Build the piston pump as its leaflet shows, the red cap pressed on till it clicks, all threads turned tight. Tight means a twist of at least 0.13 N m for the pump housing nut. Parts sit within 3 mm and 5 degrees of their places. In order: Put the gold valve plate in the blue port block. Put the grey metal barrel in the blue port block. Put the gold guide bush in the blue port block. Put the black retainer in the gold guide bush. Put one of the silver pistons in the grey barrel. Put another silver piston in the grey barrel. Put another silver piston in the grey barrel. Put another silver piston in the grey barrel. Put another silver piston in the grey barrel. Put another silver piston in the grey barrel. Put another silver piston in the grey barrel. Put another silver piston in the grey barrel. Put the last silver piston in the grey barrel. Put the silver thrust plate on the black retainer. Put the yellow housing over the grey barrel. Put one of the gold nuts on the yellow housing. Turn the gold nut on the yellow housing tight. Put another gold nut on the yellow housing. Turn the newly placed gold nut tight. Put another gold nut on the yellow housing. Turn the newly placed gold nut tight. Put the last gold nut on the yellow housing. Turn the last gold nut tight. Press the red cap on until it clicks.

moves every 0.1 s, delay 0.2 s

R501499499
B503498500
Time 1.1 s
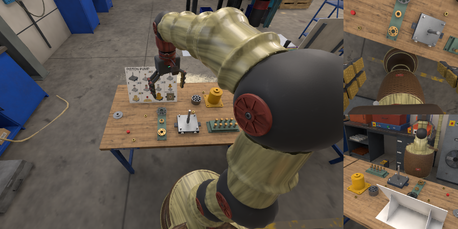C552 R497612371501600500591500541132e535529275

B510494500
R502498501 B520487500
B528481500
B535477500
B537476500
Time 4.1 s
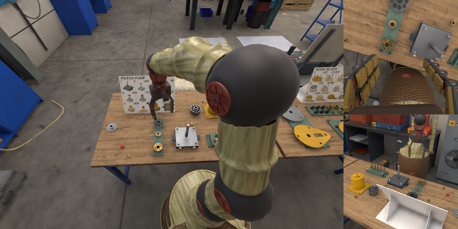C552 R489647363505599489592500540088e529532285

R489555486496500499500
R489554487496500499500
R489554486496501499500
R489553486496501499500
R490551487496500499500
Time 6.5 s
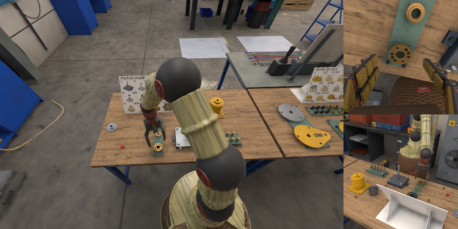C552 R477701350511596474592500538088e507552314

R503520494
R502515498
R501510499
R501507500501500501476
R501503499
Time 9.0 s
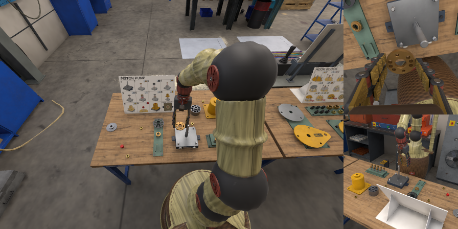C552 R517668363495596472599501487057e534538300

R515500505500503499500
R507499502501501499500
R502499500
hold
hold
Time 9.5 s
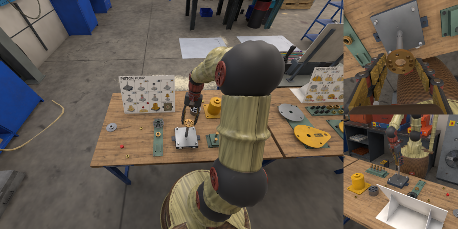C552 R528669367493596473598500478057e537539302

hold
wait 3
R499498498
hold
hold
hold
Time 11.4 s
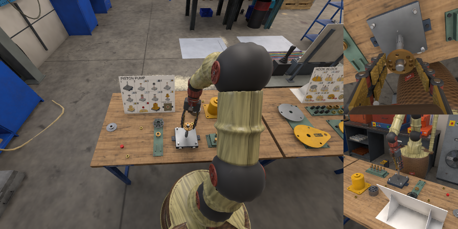C552 R528680367494596473598500478057e537543309

R501533498
R501533498
R501532498
R501528498
R501520499
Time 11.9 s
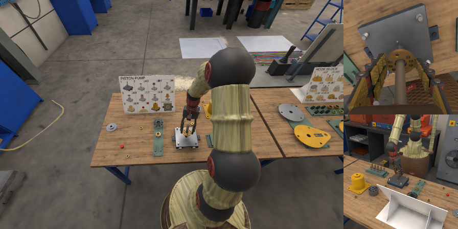C552 R528696367494596473598500478057e537550319

R501512499
R501508498
hold
hold
hold
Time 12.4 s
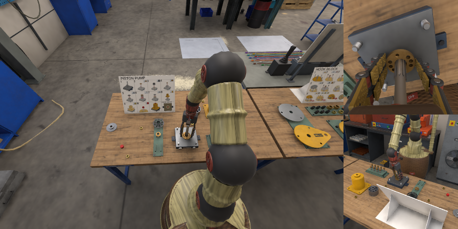C552 R528708367493596473598501478057e537556326

R501499499500500500511
hold
hold
hold
hold
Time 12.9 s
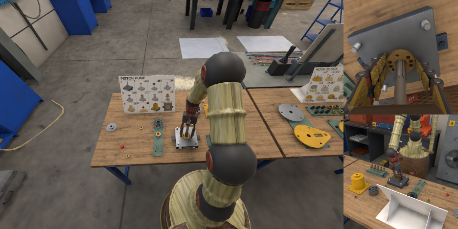C552 R528709367493596474598501478058e537556326

hold
hold
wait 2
R500493499500500500540
R501489500500499500540
R503486508501497499540
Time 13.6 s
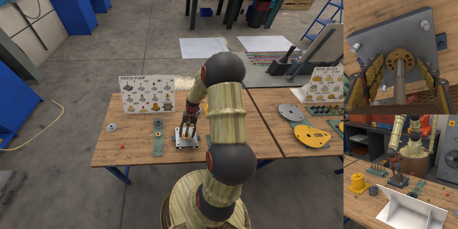C552 R528709367493596474598501478068e536556326

R507487518503495499540
R511487532505493499540
R515487541506491499540
R518487548506490499540
R519488550507490499536
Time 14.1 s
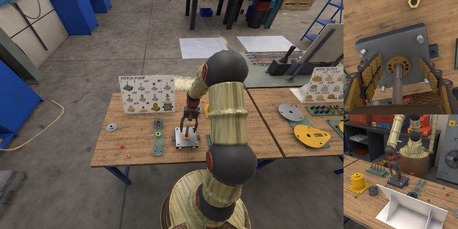C552 R530704374496597477599500484076e537554325

R519490550507490500500
R518490550507490500500
R518490550507490500500
R518489550507490500500
R517490548507490500500
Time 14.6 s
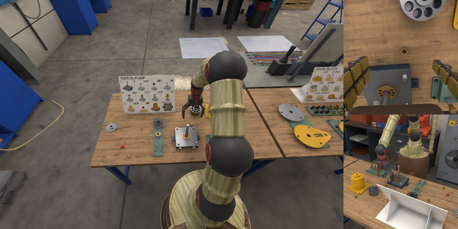C552 R539699399499599486600501501118e540558331

R516490545507491500500
R513492538506493500500
R511493530505494500500
R507495520504496500500
R504495512503497500500
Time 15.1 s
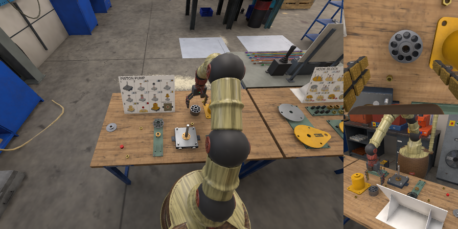C552 R548694424500600497598501518120e544564339

R501496504502499500500
hold
hold
R500499499
hold
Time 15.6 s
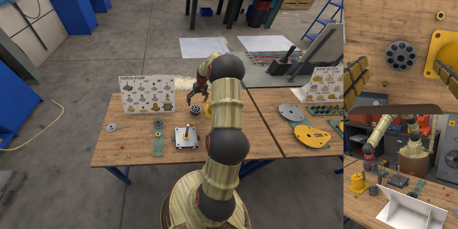C552 R550693429500600500598500522120e545566341

R500502498500500500486
R500508496
R500517494
R500524494
R500527496
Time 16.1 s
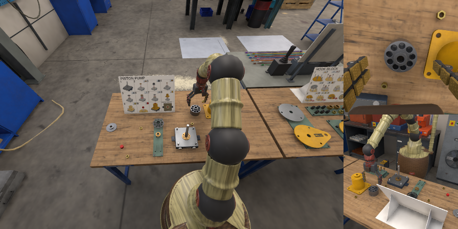C552 R550695428500600500598500522120e545566341

R500524498
R500521499
R499520498
R499518498501500500473
R499514498
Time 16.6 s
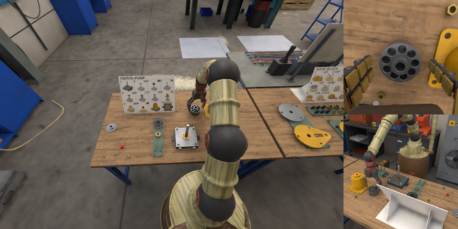C552 R550709427500600499598501522106e546572345

R500509498
hold
hold
hold
hold
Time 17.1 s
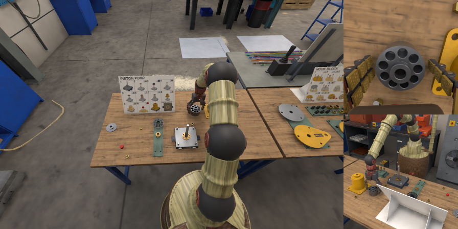C552 R550715427500600500598500522102e546576347

hold
hold
R500496500500500500492
R500494500
R500491500
R500490499
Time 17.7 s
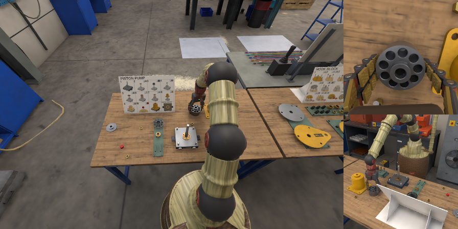C552 R550715427499600500598501522084e546576348

R500490499
hold
hold
hold
R499495499
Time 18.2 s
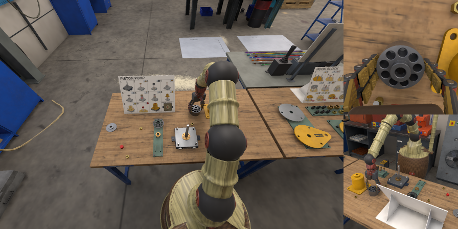C553 R550714426499600500598501522084e546575346

hold
hold
R499495499500500500490
hold
hold
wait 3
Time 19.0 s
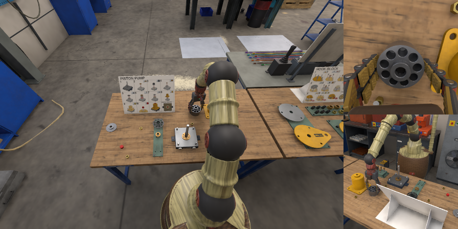C553 R550713427500600500598500522084e546575346

R499495499501500498500
R498495498502500495500
R496494497503500489500
R494494497503500485500
R492494496503500481500
R491494496503500481500
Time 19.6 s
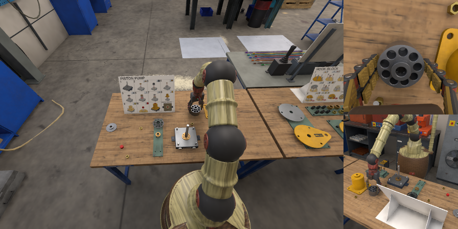C552 R549712427509600503597491521084e543574346

R490495495504499480500
R490495495504499480500
R490496495504500480500
R490497495503500480500
R489498495503500480500
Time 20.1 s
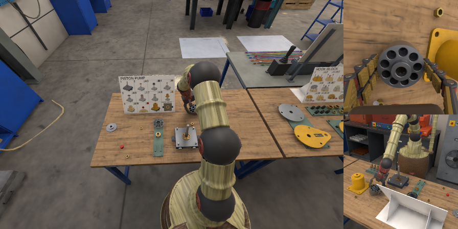C552 R545710426541590510588457519084e530573344

R489498495503499480500
R489499495503499480500
R490499495503500481500
R493494495503500482500
R496488496502500485500
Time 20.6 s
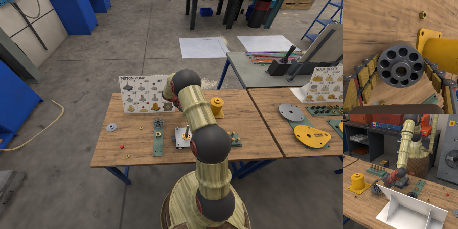C552 R540708425570569516568428514084e516582345

R500483497502500487500
R500478498503500490500
R496476491502501493500
R491474484501502496500
R485470472500503498500
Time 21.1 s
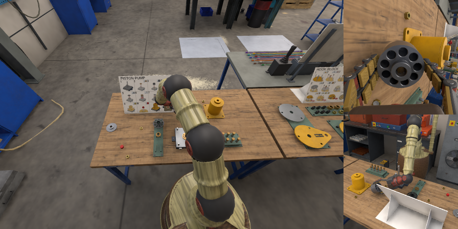C553 R539704423583552518551415511084e508588345

R480468463500504499500
R477466456500505499500
R476466453500506499500
R476466453500506498500
R476467453500506498500
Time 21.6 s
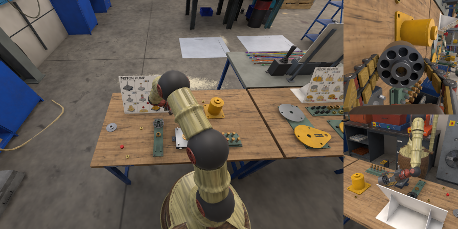C553 R532692410585551514551414508084e505577336

R477468454500506499500
R478470455500505499500
R481473461500505499500
R484477468
R490483479499503499500
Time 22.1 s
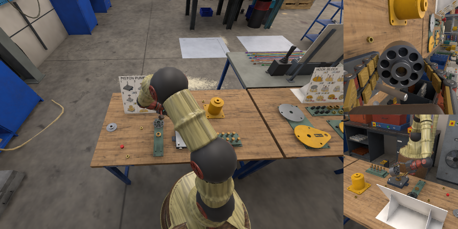C552 R519676385586551506551414503084e501565323

R494488487
Re493501505
R500496497500501498500
hold
hold
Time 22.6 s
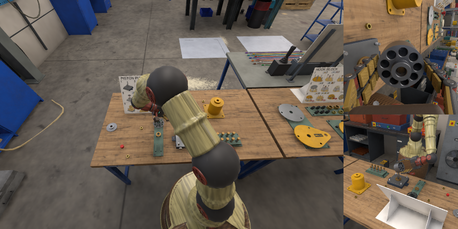C552 R515671378586551503551414502084e500560317

hold
R501495499
hold
R502495500
hold
hold
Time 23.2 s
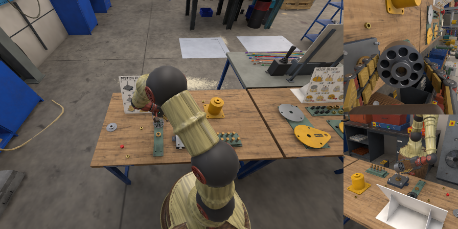C552 R515672378586551502551414502084e500560317

hold
R501495493
R500494485
R500494476500499500500
R500493472500500502500
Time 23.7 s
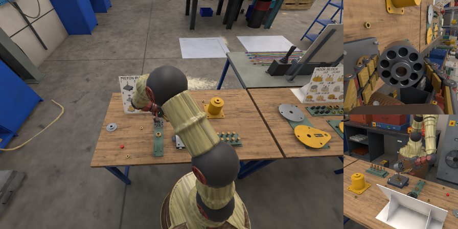C552 R516671376586551502550414502084e500560316

R503495475500500503500
R505497483500500504500
R506501492500500507500
R507501498500501509500
R507499500499501509500
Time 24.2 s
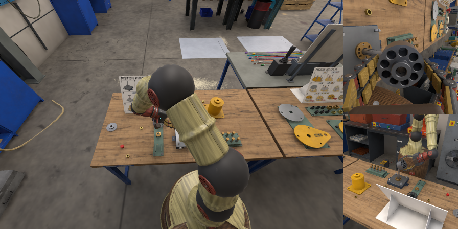C552 R516671366583556504556417502084e503554309

R507496499499500509500
R506494499500500510500
R507494499500500510500
R508494499500501510500
R509495499500501510500
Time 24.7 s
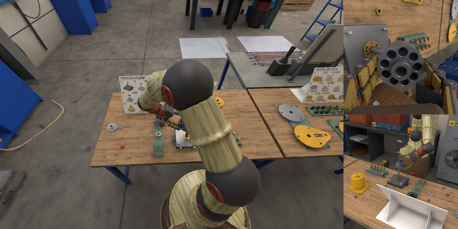C552 R519672366571571503571429503084e512548304

R510495499500500511500
R511495499500500511500
R511495499499500511500
R511496499499501511500
R512496498499501511500
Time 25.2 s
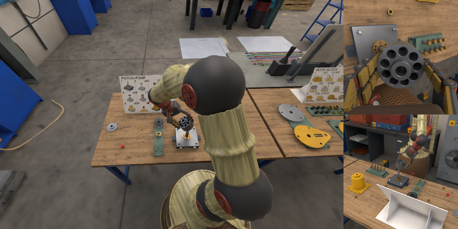C552 R522670367553585503585447503084e522542296

R512497498500501512500
R508498498499500514500
R507498499499500514500
R507499499499500514500
R507501499500501514500
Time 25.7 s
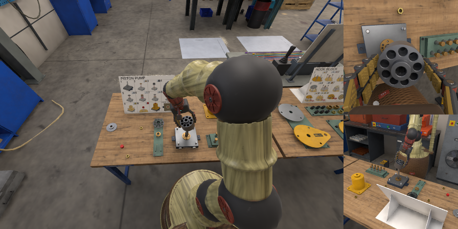C552 R524670366530595501595470504084e530538289

R505504499500501512500
R504507499500501509500
R502509499500500506500
R500511499500500504500
R498514499500500503500
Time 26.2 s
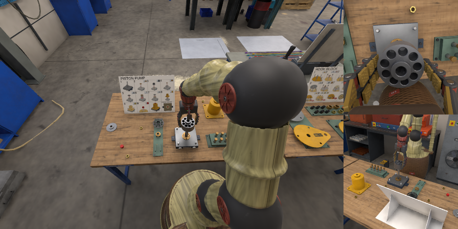C552 R526672367509600500600491504084e535537286

R497507499
R496500499
R496495499
hold
hold
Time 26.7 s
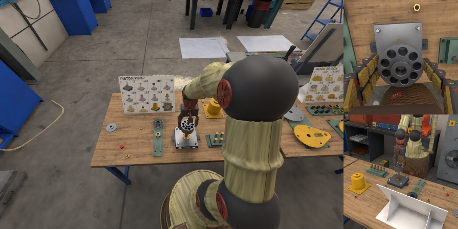C552 R526678366504600500600496504084e535538289

R494500499500501501500
R492505499
R491513499
R491518499
R491522499
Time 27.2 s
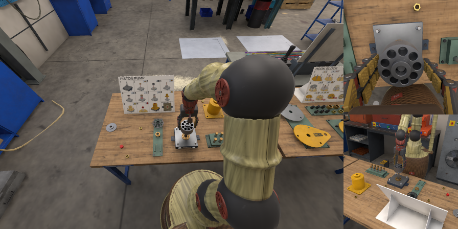C552 R525680366504600500600496503084e534539291

R491522499
R491518498500501501500
R491515498
R491514498
R491516498
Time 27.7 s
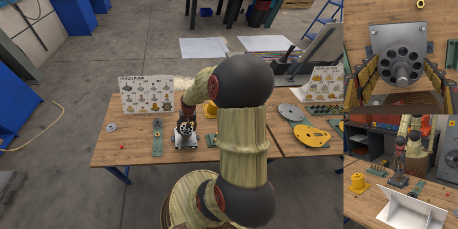C552 R524692366504600500600497503084e532543298

R492516498500500502500
R492513498
R494509498
R496506498500500502500
R499502499500500503500
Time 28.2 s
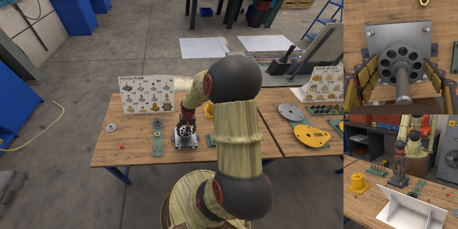C552 R524700366503600500600497503084e531546304

R502500499
R502497499501500502500
hold
hold
R501494499500500500500 B500500500
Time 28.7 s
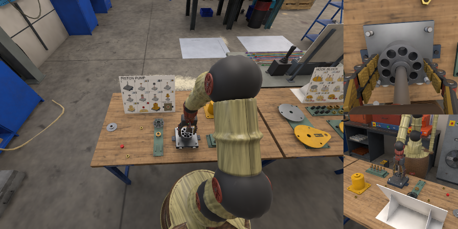C552 R527702366501600500600499503084e535547306

hold
hold
hold
R500494499
hold
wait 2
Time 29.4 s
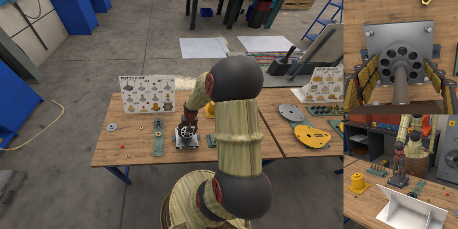C552 R527702366501600500600499503084e535547305

R501495499500500500510
R501501499
R502502499500500501500
hold
hold
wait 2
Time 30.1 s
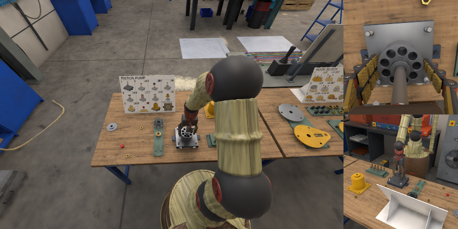C552 R528702367500600501600500503087e535547307

hold
hold
hold
hold
hold
hold
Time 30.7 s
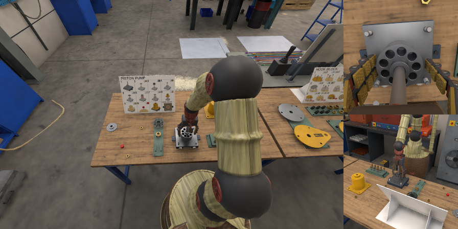C552 R528703366500600500600500503094e535548307

R499499499
hold
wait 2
R501492499
R501484499
R500475499
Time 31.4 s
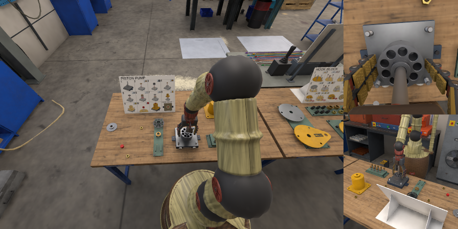C552 R527703366500600500600500503094e535548307

R499471500500500500472
R497472504
R494478510500498500500
R487490518499497500500
R477500525499496500500
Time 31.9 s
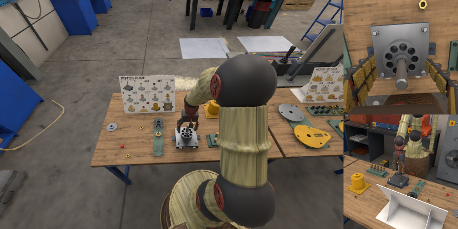C552 R527692367500600501600500503094e535543299

R463508522499495500500
R452510514500494500500
R445510504501494501500
R442510499501494501500
R442510496501495501500
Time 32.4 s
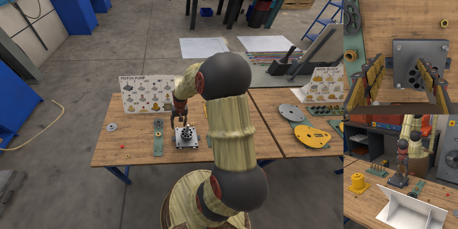C552 R510693376501600499599499512066e529546307

R445510495501495501500
R452509495500495501500
R461506495500496502500
R474504496500497502500
R485501497
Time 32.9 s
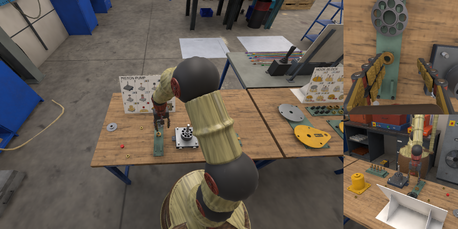C552 R484698375501600500598499520066e517551312

R494500498
hold
hold
hold
hold
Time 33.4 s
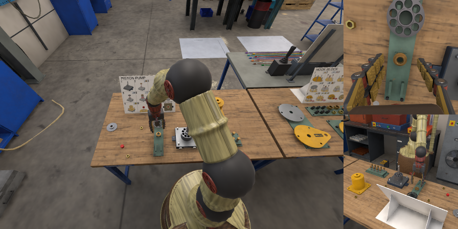C552 R477699374500600500598500522066e513553313

hold
R502498499
hold
R502498500
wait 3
R501503497500500500486
R501508494
R501517491
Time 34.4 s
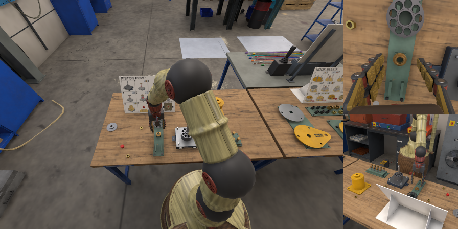C552 R478699375500600500598500522066e513553312

R501523492
R501524494
R501520497
R502514498
R502509499501500500477
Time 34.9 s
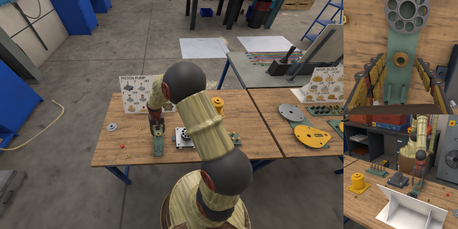C552 R477708372500600500598500522055e510557316

R501504500
hold
hold
hold
R502493500
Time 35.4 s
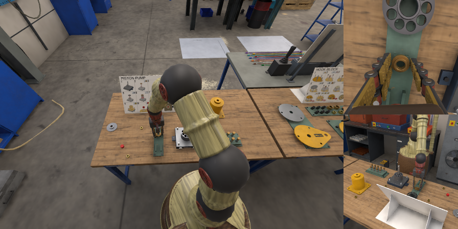C552 R477713371500600500598500522037e509559318

R503486499
R508474499500500500490
R515464498
R521455498
R525451497
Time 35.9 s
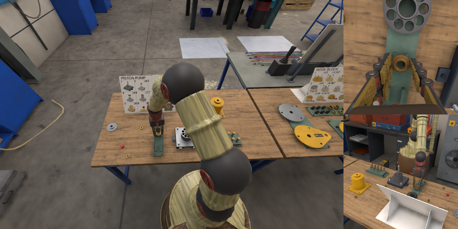C552 R479709371500600500598500522035e511556315

R527449497
R529450497
R533453497
R537456497
R543463496
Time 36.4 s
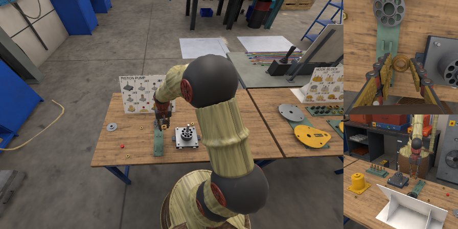C552 R489688370500600501598500522035e522544301

R548471495
R552482494
R552490495
R546499495
R537503496
